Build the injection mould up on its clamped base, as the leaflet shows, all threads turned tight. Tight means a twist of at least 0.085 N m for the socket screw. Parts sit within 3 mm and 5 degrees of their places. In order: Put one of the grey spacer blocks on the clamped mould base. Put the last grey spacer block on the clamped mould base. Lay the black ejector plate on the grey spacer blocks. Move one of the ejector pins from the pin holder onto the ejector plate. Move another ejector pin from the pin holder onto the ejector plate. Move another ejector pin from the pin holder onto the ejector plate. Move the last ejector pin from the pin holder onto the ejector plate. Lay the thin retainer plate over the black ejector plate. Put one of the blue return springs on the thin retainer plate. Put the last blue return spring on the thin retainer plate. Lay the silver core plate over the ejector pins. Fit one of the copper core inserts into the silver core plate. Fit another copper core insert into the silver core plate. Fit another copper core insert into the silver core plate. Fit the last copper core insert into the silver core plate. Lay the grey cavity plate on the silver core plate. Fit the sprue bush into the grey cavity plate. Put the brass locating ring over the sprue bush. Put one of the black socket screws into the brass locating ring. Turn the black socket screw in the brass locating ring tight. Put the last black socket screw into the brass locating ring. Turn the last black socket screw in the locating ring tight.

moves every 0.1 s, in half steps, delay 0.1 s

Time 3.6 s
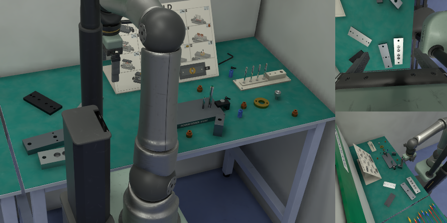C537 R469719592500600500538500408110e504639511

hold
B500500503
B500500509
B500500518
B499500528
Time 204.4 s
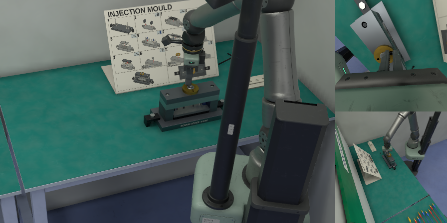C537 R534756634500600500513500599008e577645575

R500502500500608500500
R500502500500608500500
R500500500500610500500
R500500500500610500500
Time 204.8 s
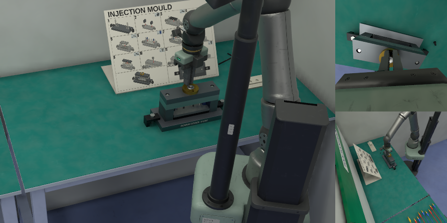C537 R534756634500600500582500558008e575645573

R500500500500610500500
R500500498500608500500
R500500496500602500500
R500500498500564500500
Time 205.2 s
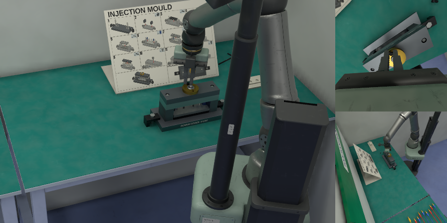C537 R534756635500600500598500479008e572645572

hold
hold
hold
R500500500500538502500
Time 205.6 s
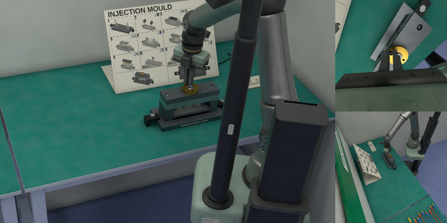C537 R534756634500600500588500452008e571645571

R500500500500570502500
R500500500500552500500
R500500500500520500500
R500500500500504500500
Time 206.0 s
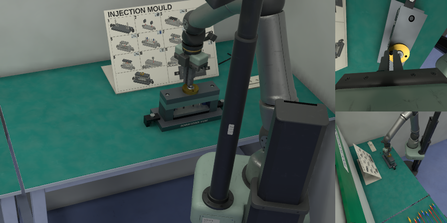C537 R534756634500600500568500427008e570645570

hold
R500500500500500500510
R500500500500500500507
hold
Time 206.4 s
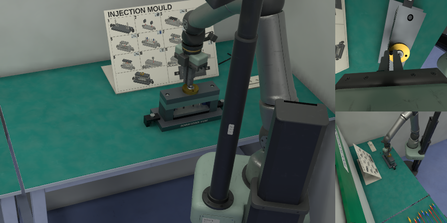C537 R534756634500600500567500425013e570645570

hold
R500496500
R500472500
R506448503500504500500
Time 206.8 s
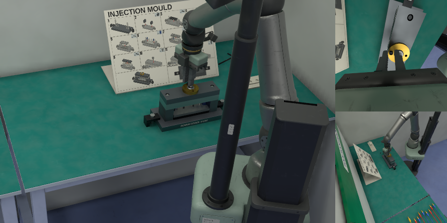C537 R534756634500600500567500425015e570645570

R532454521502524498500
R560476543503544494509
R575500556505556492500
R581520555503560492500e484512527
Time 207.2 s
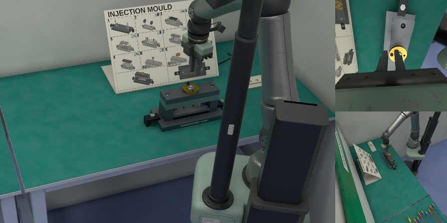C537 R540748639502600501553500415024e573644568

R583530557503560490500e479518538
R581534557503560490500
R579548553501558490500
R570566548499554490500
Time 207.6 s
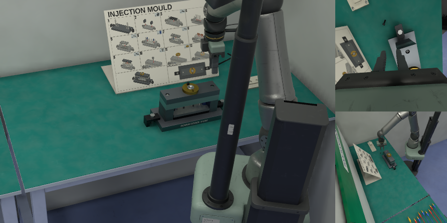C537 R558753651510599501509500400024e570647576

R551588534499546492500
R532600517501534494500
R513592507502524496500
R502574502500516498500
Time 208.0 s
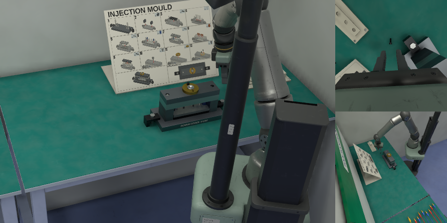C537 R570771659516599496475500403024e564657591

R500540498500508500500
R500514498
R500500500
hold
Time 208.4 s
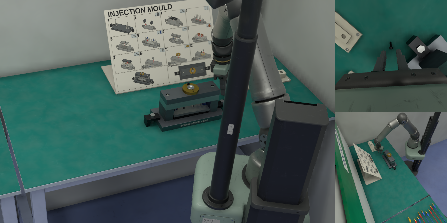C537 R570781659516599494467500406024e561662596

hold
hold
hold
R500512500500500498500
R500522500
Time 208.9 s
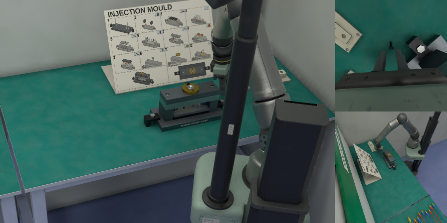C537 R570781659516599494467500406024e561662596

R500528500
R500524500500502500500
R500516500
hold
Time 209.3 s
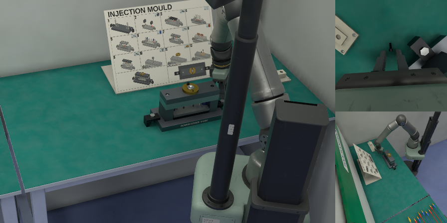C537 R570787659517598494467500406024e559665599

hold
hold
R500500500500500500476
hold
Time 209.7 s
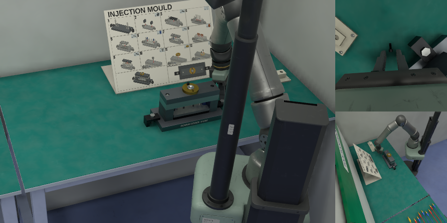C537 R570787659517598494466500406023e559665599

hold
hold
R500482500500496502500
R498452502503490508500
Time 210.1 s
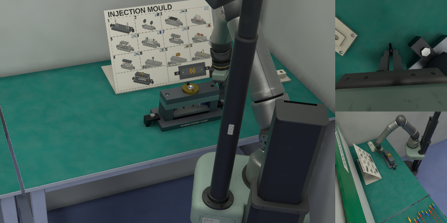C537 R570787659517598494467500406009e559665599

R494420499506478518500
R486396497506464528500
R477396488503454536500
R466418477501450540500
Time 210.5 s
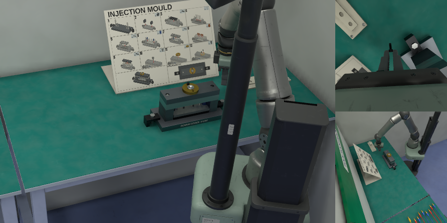C537 R568768659501600500487500401009e569655590

R457440470498448542500
R455456464494446543500
R454468462490446541500
R454474458484448542500
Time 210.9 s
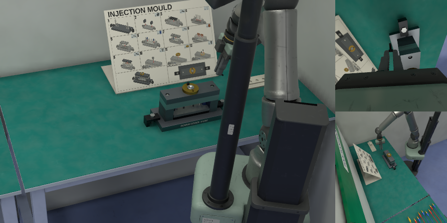C537 R559756652472596492527500404009e582648582

R456478456479448540500
R458480457477448536500
R460482455475446534500
R462482453471446533500
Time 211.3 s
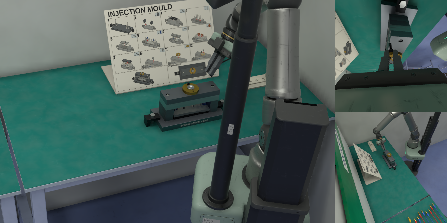C537 R550750642455582464562500422009e586651588

R466482453468448527500
R468482455466448523500
R470486454462448521500
R470492456459448518500
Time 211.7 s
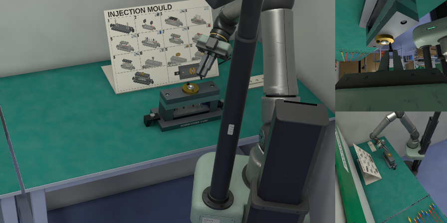C537 R542746632462559429588500453009e585659600

R475502462463452513500
R481516470469460509500
R490520481480474504500
R495512492492488501500
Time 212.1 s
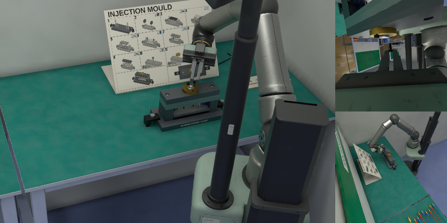C537 R537748624485536408599500484009e579672613

hold
hold
hold
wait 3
R500506500
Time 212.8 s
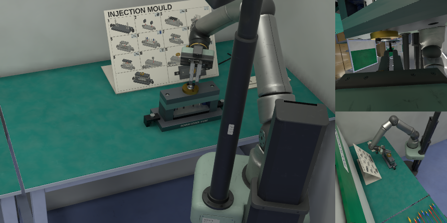C537 R537749624488534407599500487009e577674614

R500510500
R500512502
R500512500
R500514500
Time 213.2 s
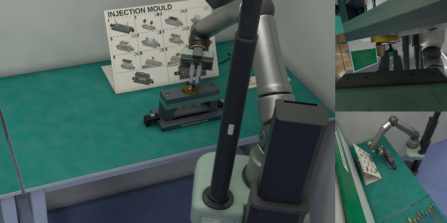C537 R537751624488534407599500487009e577675615

R500514500500500498500
R500514500
R500512500
hold
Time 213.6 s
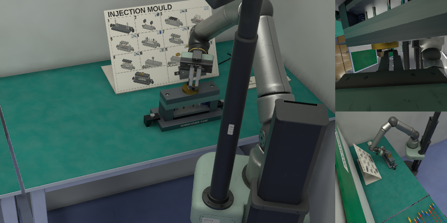C537 R537754624488534407599499487009e576677616

R500504500
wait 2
R500504500502500500510
R500504500502500500508
hold
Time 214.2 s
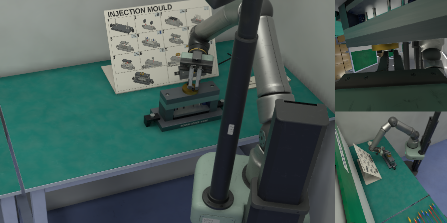C537 R537754624488534407599499487019e576677617

hold
R500498500508500499500
R500498500522500498500
R500498500540500497500
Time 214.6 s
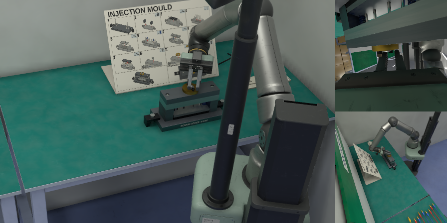C537 R537754624488536408599499487017e576676616

R500500500554500493500
R500500500560500493500
R500500502562500493500
R500500504562500493500
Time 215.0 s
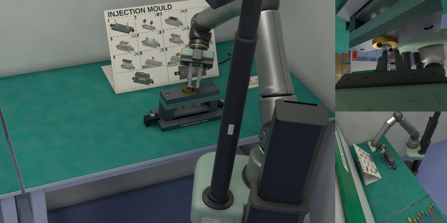C537 R537754624490567427599500487017e576662602

R500500502561500491500
R500502504561500491500
R500504504562500493500
R500504504556500493500
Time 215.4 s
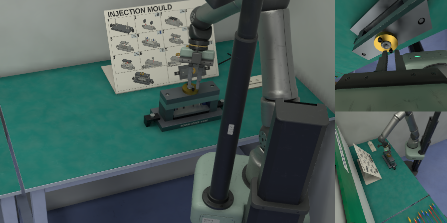C537 R537755625496594465599500487017e577648581

R498504504546500494500
R498508504532500495500
R500510500
R502508500
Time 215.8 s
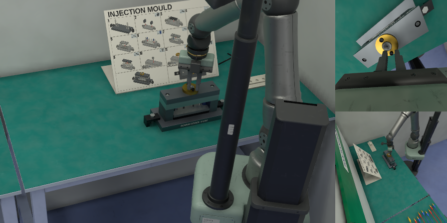C537 R537756625500600499599500487017e579642567

hold
R500504502
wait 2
R502500500500454500500
R502496500500410500500
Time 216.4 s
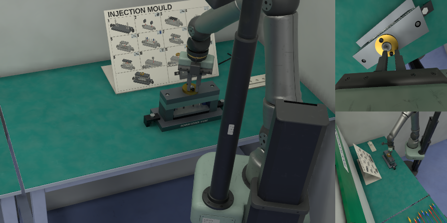C537 R537757625500600500599500487016e578642567

R500494500500394500500
R500496500500392500500
R500498500500392498500
R500500500500394498500
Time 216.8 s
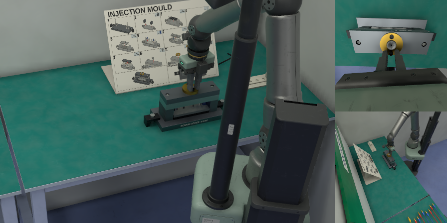C537 R537756625500600500582500558017e580642567

R500500500500394500500
R500500500500394500500
R500500500500392500500
R500500500500392500500
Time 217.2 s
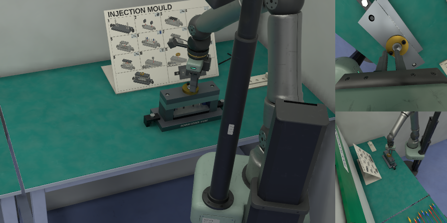C537 R537756625500600500515500599017e582642568

R500500500500394500500
R500500500500392500500
R500502500500392500500
R500502500500392500500
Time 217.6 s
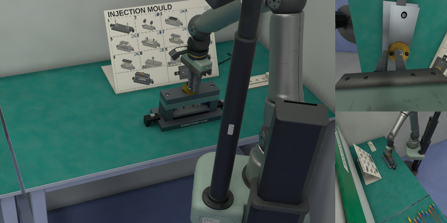C537 R537756625500600500438500578017e584643570

R500502500500394500500
R500500500500394500500
R500500500500392500500
R500500500500406500483
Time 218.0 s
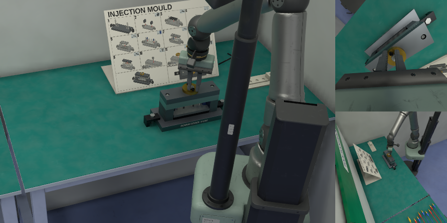C537 R537756625500600500400500509017e586643572

R500500500500486500500
R500500500500570500500
R500500500500608500500
R500500500500614500500
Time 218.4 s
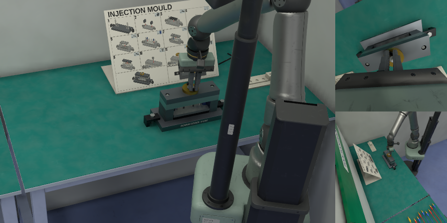C537 R537756625500600500400500496008e587643572

R500500500500612500500
R500500500500614500500
R500500500500614500500
R500500500500614500500
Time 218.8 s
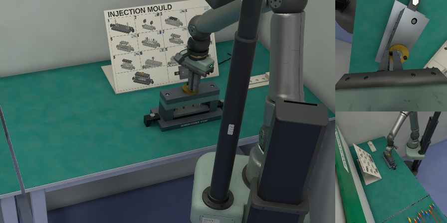C537 R537756625500600500432500573008e584643570

R500500500500614500500
R500500500500614500500
R500500500500614500500
R500500500500614500500
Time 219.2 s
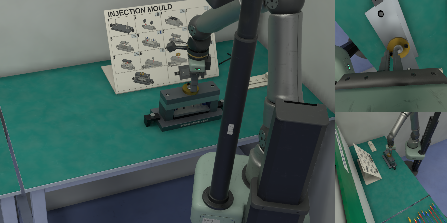C537 R537756625500600500511500599008e582642569

R500500500500614500500
R500500500500614500500
R500500500500614500500
R500500500500612500500
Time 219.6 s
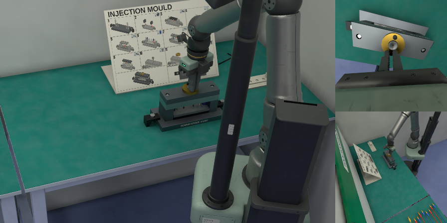C537 R537756625500600500583500556008e580642567

R500500500500614500500
R500500500500614500500
R500500500500614500500
R500500500500614500500
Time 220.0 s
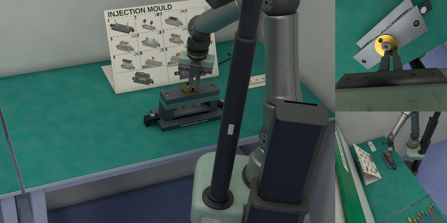C537 R537756625500600500597500474008e578642566

R500500500500614500500
R500500500500614500500
R500500500500614500500
R500500500502614500500
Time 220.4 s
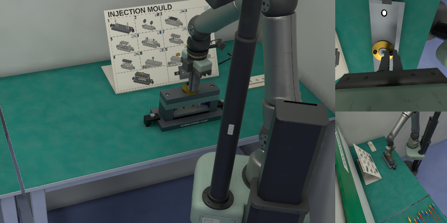C537 R537756625500600500543499410008e577642565

R500500500502614500500
R500500500500612500500
R500500500500606500500
R500500500500600500500e487500491
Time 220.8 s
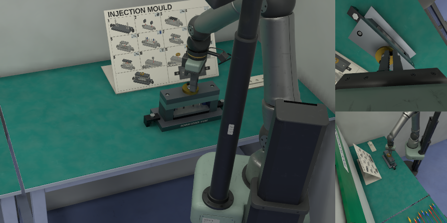C537 R537756625500600500460500408008e575642564

R500500500500570500500
R500500500500530500500
hold
hold
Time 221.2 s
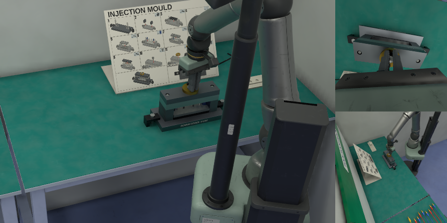C537 R537756625500600500420500440008e573642563

R500500500500450500510
R500498500500402500508
R500498500500386500500
R500498500500386500500
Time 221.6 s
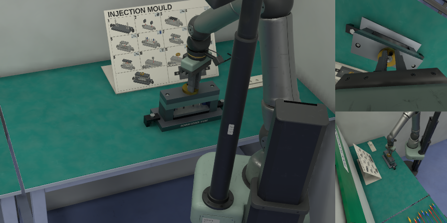C537 R537756625500600500446500416016e574642564

R500500500500384500500
R500500500500384500500
R500500500500384500500
R500500500500386500500
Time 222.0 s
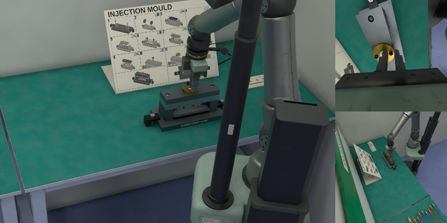C537 R537756625500600500530500405016e576642564

R500500500500386500500
R500500500500384500500
R500500500500384500500
R500500500500386500500
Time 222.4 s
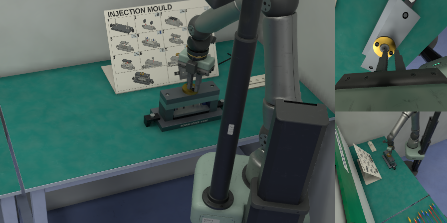C537 R537756625500600500592500462016e578642565

R500500500500386500500
R500500500500384498500
R500500500500384498500
R500500500500386500500
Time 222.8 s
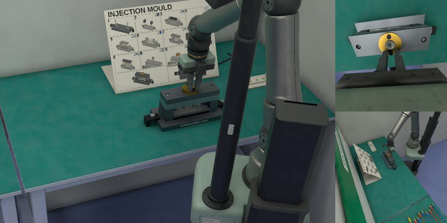C537 R538756625500600500589500546016e580642567

R500500500500386500500
R500500500500384500500
R500502500500384500500
R500502500500386500500
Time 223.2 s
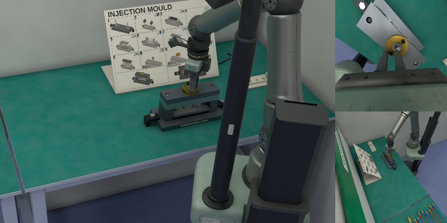C537 R537756625500600500522500598016e581642568

R500500500500386500500
R500500500500384500500
R500500500500384500500e502500504
R498500500500400500484
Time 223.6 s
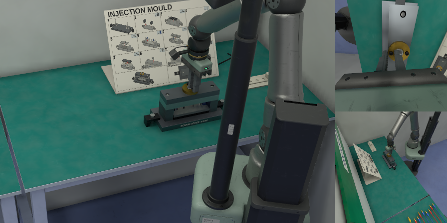C537 R538756625500600500440500580016e583643570

R498500500500480500500
R502500500500564500500
R500500500500602500500
R500500500500610500500
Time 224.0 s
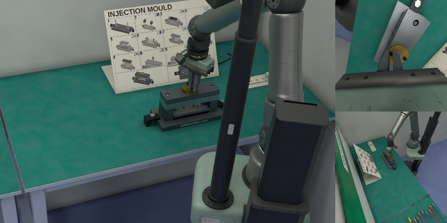C537 R537756625500600500426500568008e583642569

R500500500500610500500
R500500500500610500500
R500500500500612500500
R500500500500610500500
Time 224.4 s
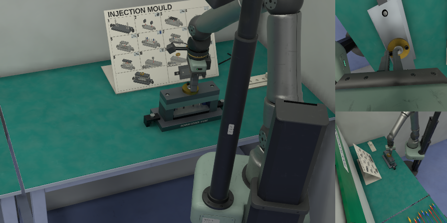C537 R537756625499600500500500600008e581642568

R500500500500610500500
R500500500500610500500
R500500500498610500500
R500500500498610500500
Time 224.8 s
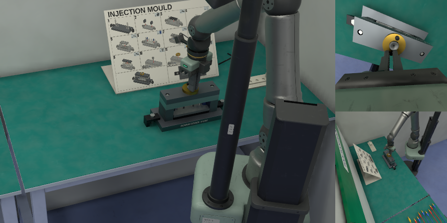C537 R537756625500600500575500567008e579642567

R500500500500610500500
R500500500500610500500
R500500500500610500500
R500500500500610500500
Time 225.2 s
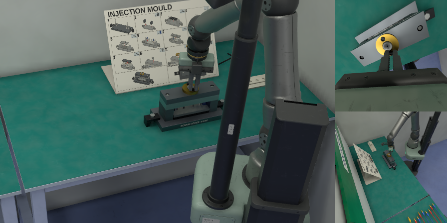C537 R537756625500600500599500489008e578642566

R500500500500610500500
R500500500500610500500
R500500500500610500500
R500500500500610500500
